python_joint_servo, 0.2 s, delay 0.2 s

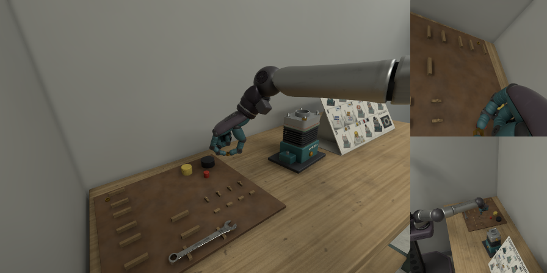R joints 58 60 79 76 -32 61 -48, 615 -64 123, 0 1 -100, 57 82 1, 2, tips 18 34 106, 18 58 108, 7 45 62, -10 42 56, -22 42 51. Torso joints 594. Base. Camera 178 225 417, 82 -41 -40, -48 -87 -9
arm.servo_j([1.006, 1.048, 1.381, 1.327, -0.550, 1.057, -0.841])
arm.gripper.move(0.002)
arm.move_thumb(0.018, 0.034, 0.106)
arm.move_index(0.018, 0.058, 0.108)
arm.move_middle(0.007, 0.045, 0.062)
arm.move_ring(-0.010, 0.042, 0.056)
arm.move_little(-0.022, 0.042, 0.051)
torso.move(0.594)
base.move(0.000, 0.000, 0.000)

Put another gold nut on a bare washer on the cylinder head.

arm.servo_j([1.164, 0.962, 1.348, 1.315, -0.548, 1.001, -0.673])
arm.gripper.move(0.000)
arm.move_thumb(0.018, 0.040, 0.104)
arm.move_index(0.019, 0.052, 0.105)
arm.move_ring(-0.011, 0.042, 0.056)
torso.move(0.595)
